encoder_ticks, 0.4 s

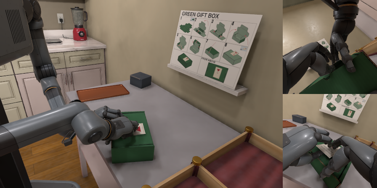R joints 6 37 -35 109 52 -39 3, 499 -59 81, -3 44 -90, 81 54 23, 96, tips 17 -10 123, 29 102 125, 6 104 125, -13 40 66. L joints 1 7 -56 72 -104 -67 119, 491 -30 101, 86 11 -49, -49 -5 -87, 20, tips 17 -28 123, 25 -65 124, 6 -65 124, -13 -41 61. Torso joints 759. Base. Camera 559 -601 529, 2 89 -45, 100 0 4
2115,2466,1648,3294,2642,1606,2086,96,17,-10,123,29,102,125,6,104,125,-13,40,66,2064,2126,1416,2866,863,1286,3397,20,17,-28,123,25,-65,124,6,-65,124,-13,-41,61,759,0,0,2048

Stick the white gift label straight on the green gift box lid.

2119,2465,1647,3288,2643,1599,2089,95,16,-10,123,29,104,125,6,103,125,-13,40,66,2063,2124,1417,2867,867,1289,3394,37,17,-15,123,25,-69,124,6,-69,125,-13,-40,66,759,0,0,2048
